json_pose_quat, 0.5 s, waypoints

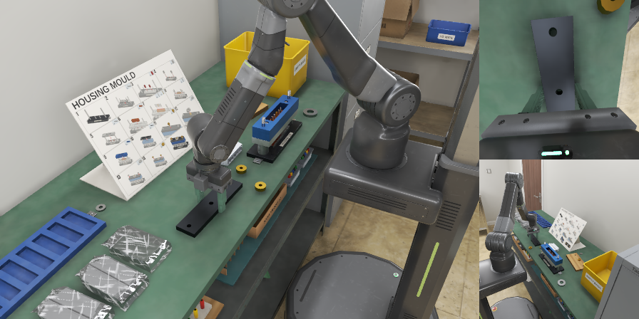R 411 321 14, 0 0 -100, -100 7 0, 58. Base. Camera -60 1014 761, 39 -71 -59, -88 -47 -2
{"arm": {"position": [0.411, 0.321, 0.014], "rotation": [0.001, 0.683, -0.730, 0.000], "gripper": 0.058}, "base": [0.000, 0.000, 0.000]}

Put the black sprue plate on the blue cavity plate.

{"arm": {"position": [0.417, 0.299, 0.056], "rotation": [0.001, 0.683, -0.730, -0.004], "gripper": 0.048}}
